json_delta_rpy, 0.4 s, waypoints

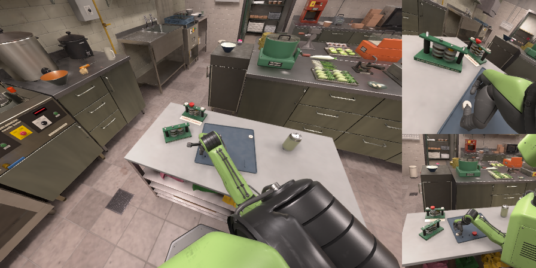R 499 -241 27, 6 12 -99, 87 -49 0, 19, tips 17 23 107, 17 70 108, 6 44 74, -10 40 66. Head -28 49. Camera 119 -37 633, 58 -31 -75, -48 -88 0

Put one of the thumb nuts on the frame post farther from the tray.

{"arm": {"position": {"x": -3.5, "y": -3.5, "z": -19.0}, "rotation": {"roll": -2.0, "pitch": 1.1, "yaw": 3.5}, "thumb": {"thumb_x": -0.1, "thumb_y": -0.1, "thumb_z": 0.0}, "index": {"index_x": -0.2, "index_y": 0.0, "index_z": 0.0}, "middle": {"middle_x": 0.0, "middle_y": 0.0, "middle_z": 0.1}, "ring": {"ring_x": 0.0, "ring_y": 0.0, "ring_z": -0.4}}}
